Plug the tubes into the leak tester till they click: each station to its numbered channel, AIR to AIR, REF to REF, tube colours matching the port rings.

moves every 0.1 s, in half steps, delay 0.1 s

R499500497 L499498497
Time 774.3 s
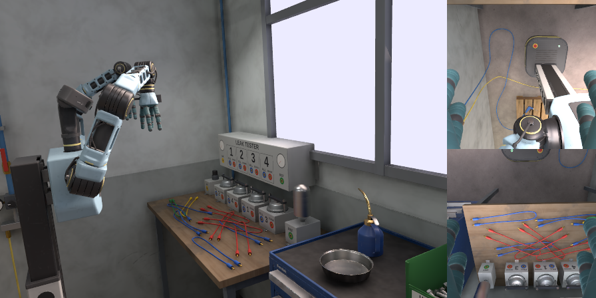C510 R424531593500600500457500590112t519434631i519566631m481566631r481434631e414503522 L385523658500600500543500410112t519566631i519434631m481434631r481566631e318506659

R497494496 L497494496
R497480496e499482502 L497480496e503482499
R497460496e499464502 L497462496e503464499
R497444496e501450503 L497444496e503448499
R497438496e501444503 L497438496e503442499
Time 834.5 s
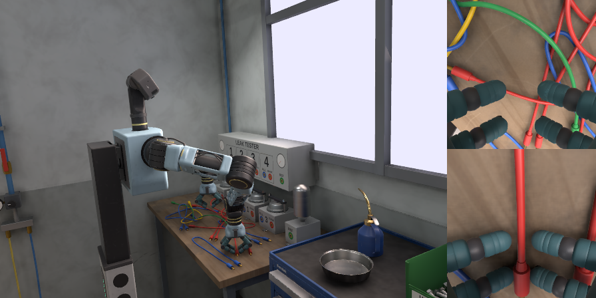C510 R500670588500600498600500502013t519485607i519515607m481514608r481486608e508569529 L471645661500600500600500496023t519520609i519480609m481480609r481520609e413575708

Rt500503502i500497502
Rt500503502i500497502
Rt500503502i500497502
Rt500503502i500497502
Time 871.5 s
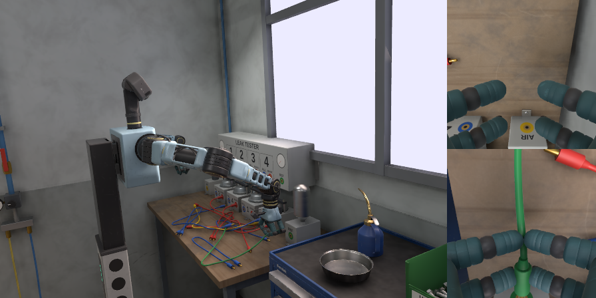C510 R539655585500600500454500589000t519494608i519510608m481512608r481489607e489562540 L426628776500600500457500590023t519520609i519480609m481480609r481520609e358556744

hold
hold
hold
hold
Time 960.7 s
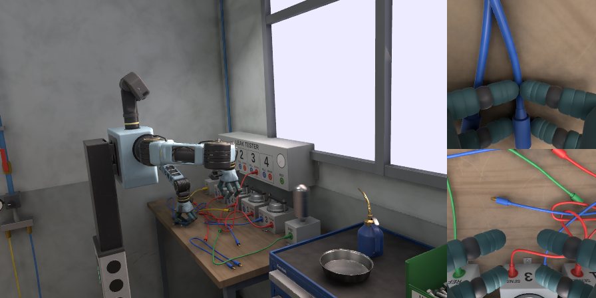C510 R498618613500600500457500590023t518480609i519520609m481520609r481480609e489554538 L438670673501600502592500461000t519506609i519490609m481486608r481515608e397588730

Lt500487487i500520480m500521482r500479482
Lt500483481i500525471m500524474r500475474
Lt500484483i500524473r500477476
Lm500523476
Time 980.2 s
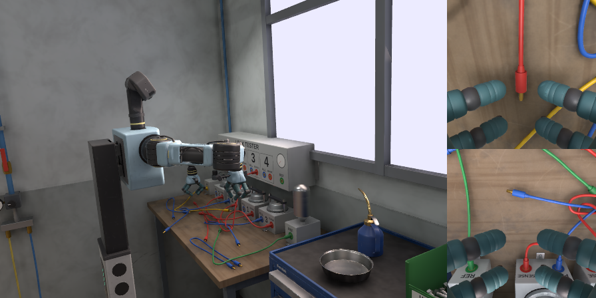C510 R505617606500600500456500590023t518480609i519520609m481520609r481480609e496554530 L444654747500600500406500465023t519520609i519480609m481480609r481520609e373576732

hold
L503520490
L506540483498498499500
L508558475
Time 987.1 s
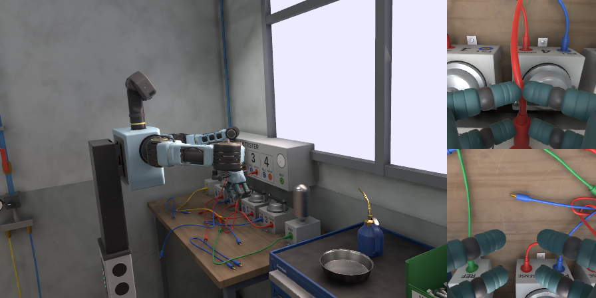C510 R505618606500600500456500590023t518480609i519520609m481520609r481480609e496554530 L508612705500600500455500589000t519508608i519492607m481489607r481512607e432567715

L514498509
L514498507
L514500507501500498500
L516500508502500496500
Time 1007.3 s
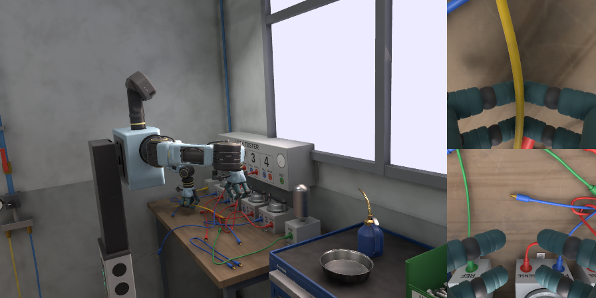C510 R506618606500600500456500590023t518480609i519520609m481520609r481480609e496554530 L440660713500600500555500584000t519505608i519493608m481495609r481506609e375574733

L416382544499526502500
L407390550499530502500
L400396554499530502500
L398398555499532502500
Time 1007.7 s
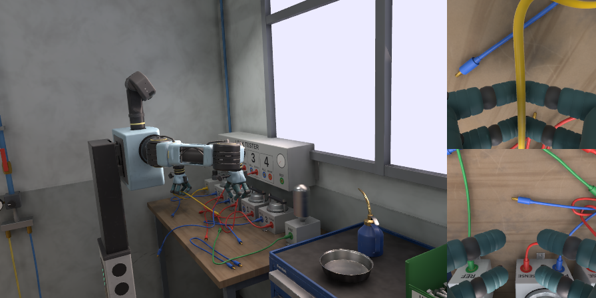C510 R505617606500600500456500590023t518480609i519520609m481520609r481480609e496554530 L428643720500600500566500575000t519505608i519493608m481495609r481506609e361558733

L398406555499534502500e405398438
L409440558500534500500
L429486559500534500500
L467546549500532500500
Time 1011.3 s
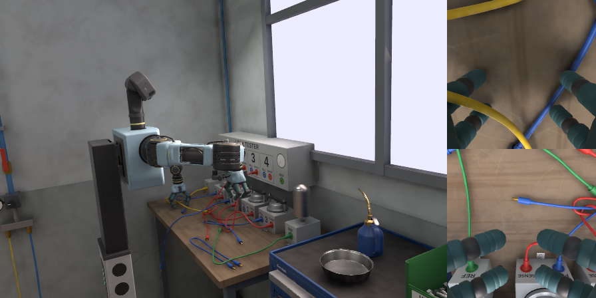C510 R505617606500600500456500590023t518480609i519520609m481520609r481480609e496554530 L423663738501600500593499537072t518545631i519456631m481459630r481539628e362561733

L508488502i500492499r500505502
L508488502i500496500
L506490501i500499500
L504488500i500502500
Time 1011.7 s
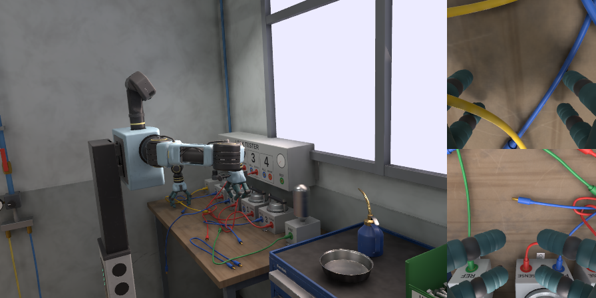C510 R505617606500600500456500590023t518480609i519520609m481520609r481480609e496554530 L425661739500600500593500537083t518546631i519447630m481455631r481545631e363561733

L506484501i500504500
L506474501i500506501
L504462500i500506501
L500450500
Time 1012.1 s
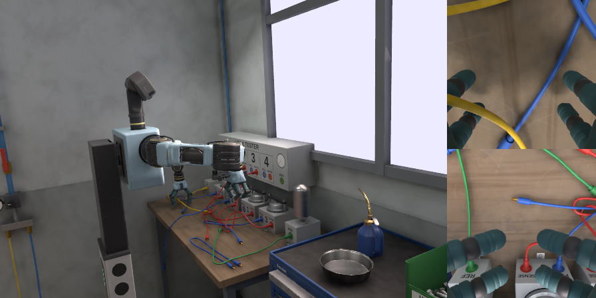C510 R505617606500600500456500590023t518480609i519520609m481520609r481480609e496554530 L426658739500600500593500537079t518546631i519451631m481454631r481545631e362561733

L493436496
L484428492
L473426487
L466434483
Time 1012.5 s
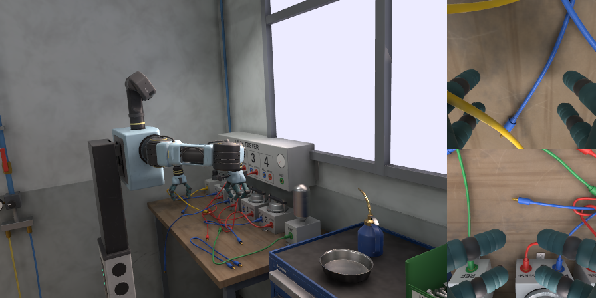C510 R505617606500600500456500590023t518480609i519520609m481520609r481480609e496554530 L425649739501600500593499537076t518546631i519454631m481454631r481545631e359556732

L469454485
hold
L491490496
hold
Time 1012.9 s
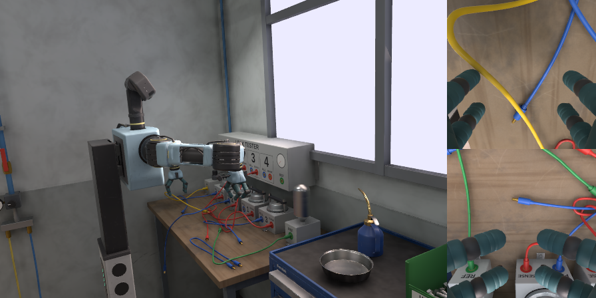C510 R505617606500600500456500590023t518480609i519520609m481520609r481480609e496554530 L421642737501600500593499537076t518546631i519454631m481454631r481545631e354550730

hold
hold
hold
hold
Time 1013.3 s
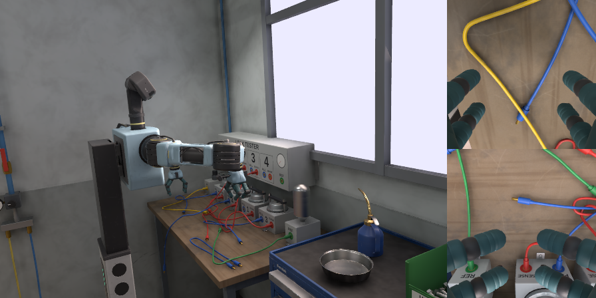C510 R505617606500600500456500590023t518480609i519520609m481520609r481480609e496554530 L421642737500600500593500537076t518546631i519454631m481454631r481545631e354549730

hold
R498462499500494500500
R495424502500484500500
R469402518500464500500
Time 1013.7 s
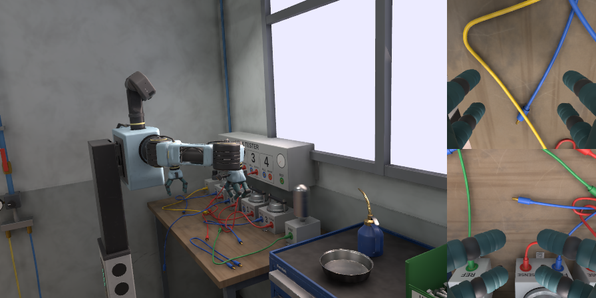C510 R505615606500600500455500589023t518480609i519520609m481520609r481480609e496554530 L421642737500600500593500537076t518546631i519454631m481454631r481545631e354549730

R439410539500442500500
R411458559500422500500
R394508571500410500500e531500582
R391548574499404502500e531512595
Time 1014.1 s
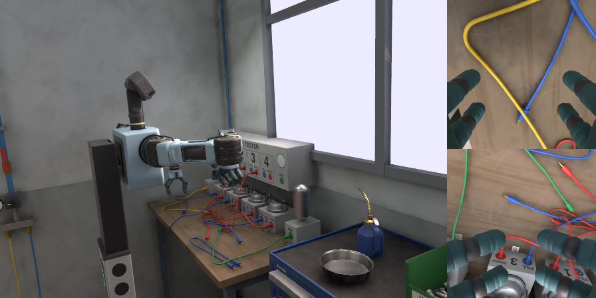C510 R496604612501600500430501572023t518480609i519520609m481520609r481480609e498550534 L420642737500600500593500537076t518546631i519454631m481454631r481545631e354549730

R392566572499400502500e529518601
R396570567501398503500
R397570565501398503500
R400570563502398501500
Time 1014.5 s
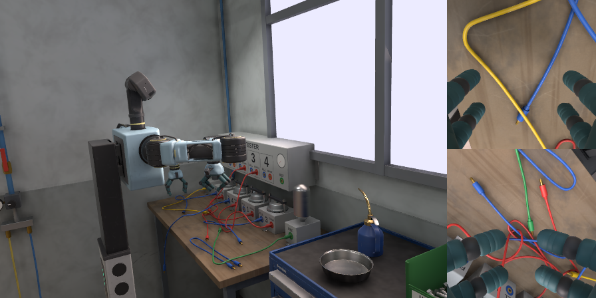C510 R480613624501600499403501526023t518480609i519520609m481520609r481480609e503552550 L421642737500600500593500537076t518546631i519454631m481454631r481545631e354549730

R400570563504398502500
R402570564504398502500
R402570564502398501500
R399572566502398501500
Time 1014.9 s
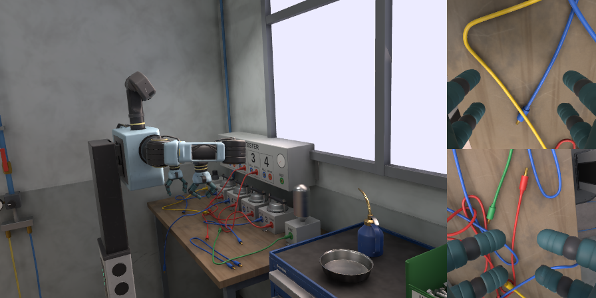C510 R465624634500600499404500472023t518480609i519520609m481520609r481480609e504558567 L420642737500600500593500537076t518546631i519454631m481454631r481545631e354549730

R396574567502398501500e462532624
R392578572502400501500
R387582576502402501500
R385584577502408501500
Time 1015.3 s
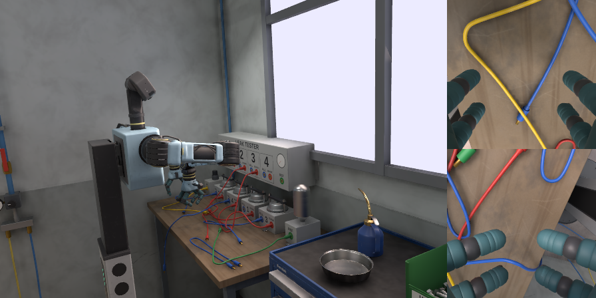C510 R449636645501600499433500426023t518480609i519520609m481520609r481480609e498563587 L420642737500600500593500537076t518546631i519454631m481454631r481545631e354549730

R385582577502420501500
R395572569504440502500
R412560557504462502500
R441540538
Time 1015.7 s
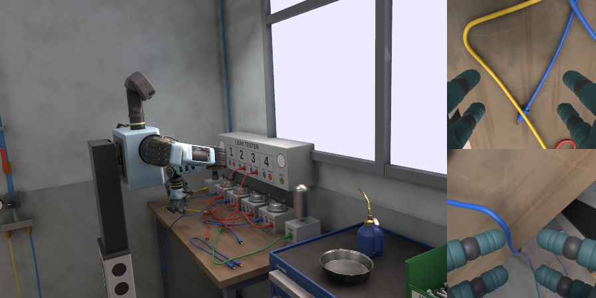C510 R432648657501600499468499405023t518480609i519520609m481520609r481480609e486571605 L420642737500600500593500537076t518546631i519454631m481454631r481545631e354549730

R468522520
hold
hold
hold
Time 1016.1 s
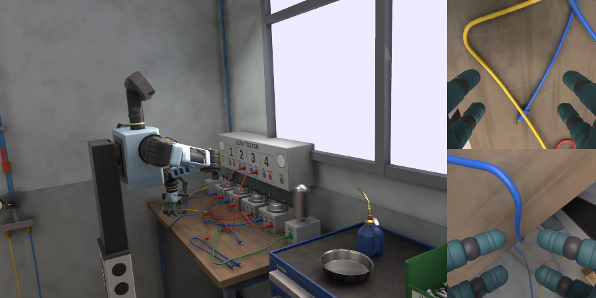C510 R426652661500600500473500404023t518480609i519520609m481520609r481480609e479574610 L420642737500600500593500537076t518546631i519454631m481454631r481545631e354549730

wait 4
R500500496
hold
hold
hold
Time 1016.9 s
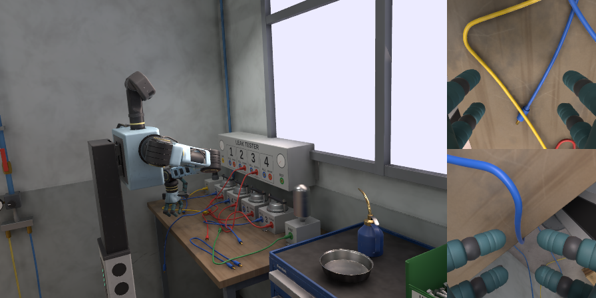C510 R426652661500600500473500404023t518480609i519520609m481520609r481480609e479574610 L420642737500600500593500537076t518546631i519454631m481454631r481545631e354549730

R506520496
R512542497e495528491
R518560495e493546483
R518566495500498500500e491546482
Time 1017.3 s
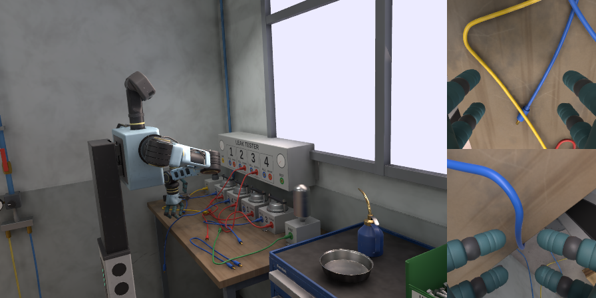C510 R427656661500600500473500404023t518480609i519520609m481520609r481480609e479575610 L420642737500600500593500537076t518546631i519454631m481454631r481545631e354549730

R512562495
R506556496
R502546496
R499534497e485528495
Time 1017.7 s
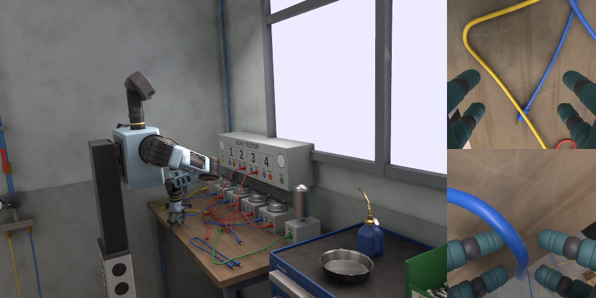C510 R429665661500600500474499403023t518480609i519520609m481520609r481480609e477582608 L420642737500600500593500537076t518546631i519454631m481454631r481545631e354549730

R499520497
hold
hold
R499500497t500505500i500495500m500495500r500505500
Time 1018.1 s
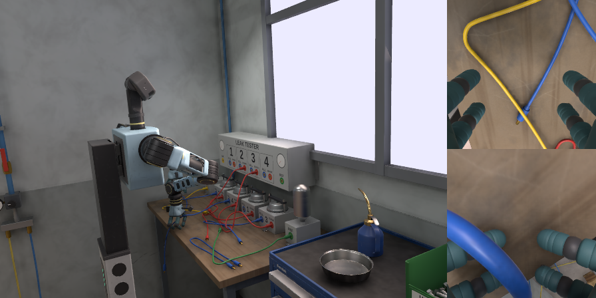C510 R429669661500600500474500403023t518480609i519520609m481520609r481480609e476585607 L420642737500600500593500537076t518546631i519454631m481454631r481545631e354549730

hold
Rt500505500i500495500m500495500r500505500
Rt500505500i500495500m500495500r500505500
Rt500505500i500495500m500495500r500505500
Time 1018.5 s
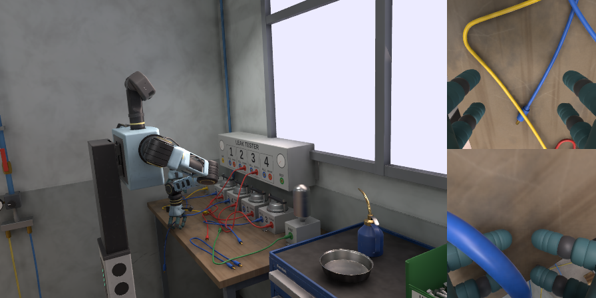C510 R429669661500600500474500403013t518486609i519515609m481515609r481485609e476585607 L420642737500600500593500537076t518546631i519454631m481454631r481545631e354549730

Rt500505500i500495500m500495500r500505500
Rt500505500i500495500m500495500r500505500
Rt500505500i500495500m500495500r500505500
Rt500505500i500495500m500495500r500505500
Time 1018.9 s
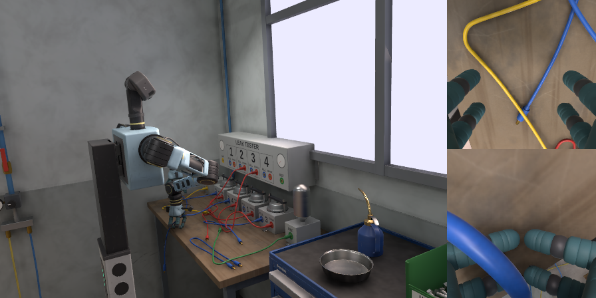C510 R429669661500600500474500403001t518492609i519509609m481509609r481491609e476585607 L420642737500600500593500537076t518546631i519454631m481454631r481545631e354549730

Rt500501500i500499500m500499500r500501500
Rt500502498i500497498m500497498r500503498
Rt500502498m500497498r500503498
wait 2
R501464498500502500500t500502499
R505424498500504500500
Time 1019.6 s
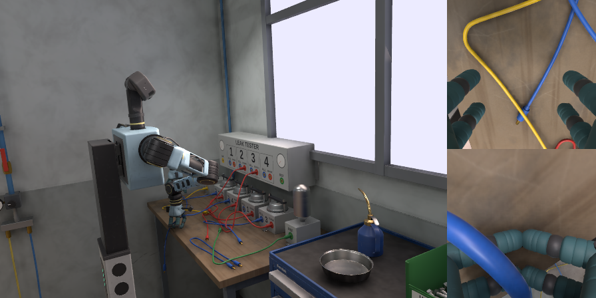C510 R429669661500600500474500403000t519494609i519507609m481506609r481494609e476585607 L420642737500600500593500537076t518546631i519454631m481454631r481545631e354549730

R512386499500508500500
R518368500500512500500t500503499i500496498m500496498r500503498
R523358502500516500500t500504497i500493496m500494496r500506496
R530354503500520500500t500505497i500492495m500493495r500507495
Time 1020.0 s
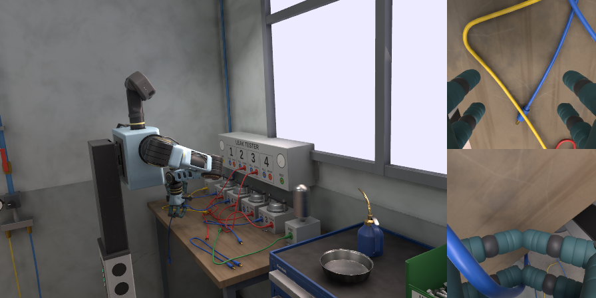C510 R431652661500600500470500405000t519495609i519507609m481506609r481494609e480580606 L420642737500600500593500537076t518546631i519454631m481454631r481545631e354549730

R536352504498522499500
R542354505498522499500
R549356508498524499500
R559362511500524500500
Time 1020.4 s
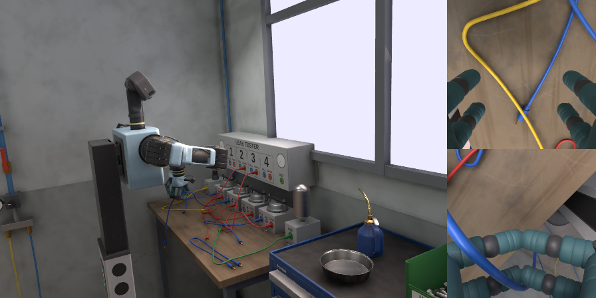C510 R437630662500600500459500409000t519495609i519506609m481506609r481494609e486570604 L420642737500600500593500537076t518546631i519454631m481454631r481545631e354549730

R572368517500526500500
R584376519500528500500
R599390521500528500500
R606412516500528500500t500505496
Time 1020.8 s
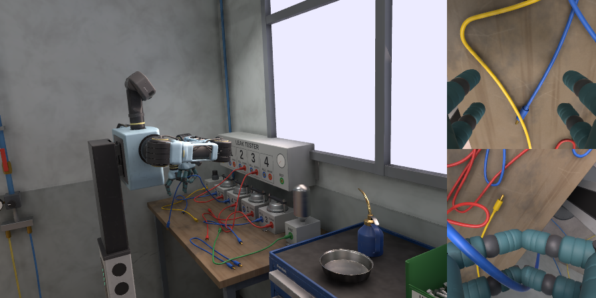C510 R449610665500600500446500416000t519495609i519506609m481505609r481494609e491562602 L420642737500600500593500537076t518546631i519454631m481454631r481545631e354549730

R603466494501530498500
R591522469501530498500
R568574447501530498500e532530433
R550606433501528498500
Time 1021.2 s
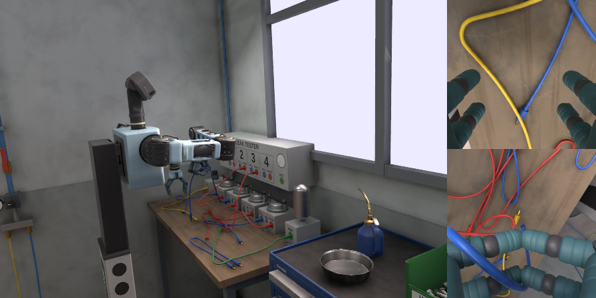C510 R464606665499600500434499425000t519495609i519506609m481505609r481494608e495559596 L420642737500600500593500537076t518546631i519454631m481454631r481545631e354549730

R534626430499528497500m500493495
R530632430499526497500
R524634432499526497500
R524634432501524498500
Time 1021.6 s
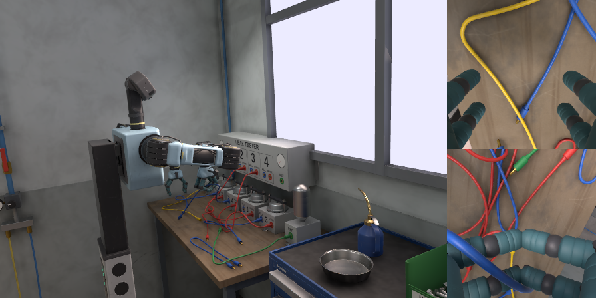C510 R471625655500600500424500435000t519495609i519506609m481505609r481494608e498566585 L420642737500600500593500537076t518546631i519454631m481454631r481545631e354549730

R523634434501522498500
R523632435500520500500
R520628441500518500500
R518618449500516500500
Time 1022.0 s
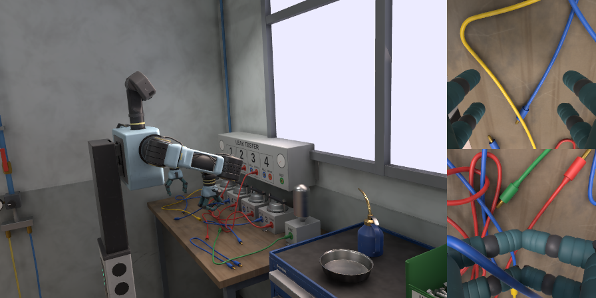C510 R475646646500600500417500445000t519495609i519506609m481505609r481494608e499575575 L420642737500600500593500537076t518546631i519454631m481454631r481545631e354549730

R514602458
R510582465501508498500
R507554472
hold
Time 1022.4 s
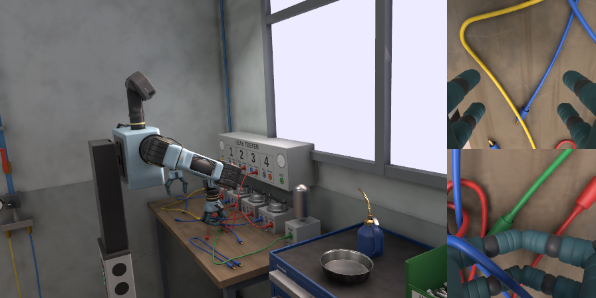C510 R476662641500600499414499449000t519495609i519506609m481505609r481494608e497582570 L420642738500600500593500537076t518546631i519454631m481454631r481545631e354549730

hold
hold
hold
hold
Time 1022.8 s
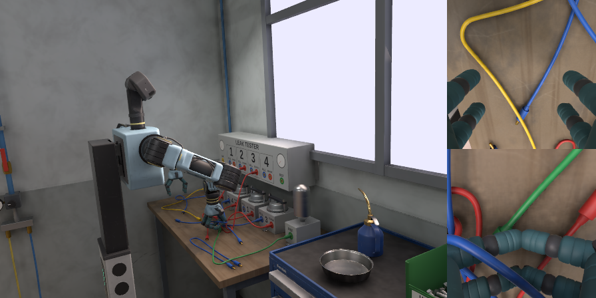C510 R477664639500600499414500449000t519495609i519506609m481505609r481494608e496583570 L420642737500600500593500537076t518546631i519454631m481454631r481545631e354549730

hold
R502496492
R502494492t500501502i500497501m500498501r500502501
R502492492t500485515i500514515m500514515r500486515
